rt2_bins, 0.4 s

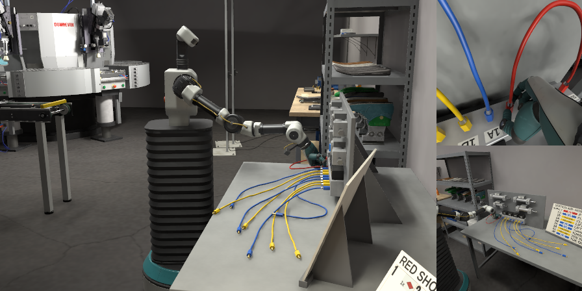R 694 -504 63, 76 -55 -35, 10 63 -77, 3, tips 20 34 106, 18 58 107, 6 46 62, -10 43 56, -22 41 51. Base. Camera 184 -2571 651, 0 97 -22, 100 0 -1

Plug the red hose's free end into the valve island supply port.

0 130 128 128 127 127 128 255 128 128 128 128 128 128 128 128 128 128 128 128 128 128 128 128 128 128
